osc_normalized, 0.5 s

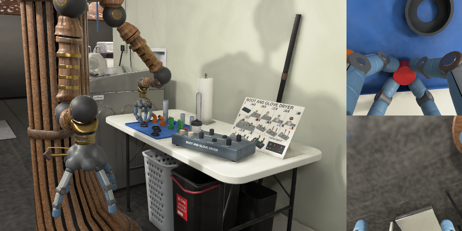R 301 -599 93, 0 0 -100, 42 91 0, 195, tips 0 -110 179, 109 0 179, 0 109 179, -109 0 179. L 89 782 26, 0 0 -100, -11 -99 0, 27, tips 0 24 178, 24 0 178, 1 -23 178, -23 0 178. Base. Camera 720 -1440 547, -17 96 -20, 98 18 2

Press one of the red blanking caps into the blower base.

[0.000, 0.000, 0.000, 0.000, 0.000, 0.000, -1.00, 0.000, 0.000, 0.000, 0.000, 0.000, 0.000, 0.000, 0.000, 0.000, 0.000, 0.000, 0.000, -0.001, 0.002, 0.026, 0.000, 0.000, 0.000, 0.88, 0.000, -0.029, -0.023, -0.032, 0.000, -0.032, 0.001, 0.027, -0.034, 0.033, 0.004, -0.030, 0.000, 0.000, 0.000]
